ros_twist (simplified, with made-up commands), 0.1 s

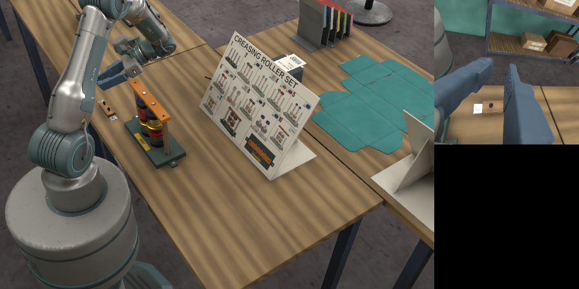R 328 295 147, -81 40 -42, 44 90 -1, 22. Base. Camera -264 -873 1111, 49 50 -71, 71 -70 0

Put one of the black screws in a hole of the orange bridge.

twist: {linear: {x: 0.002, y: -0.001, z: -0.237}, angular: {x: 0.00, y: 0.00, z: 0.00}}
gripper: {position: 0.022}
cmd_vel: {linear: {x: 0.000, y: 0.000}, angular: {z: 0.00}}
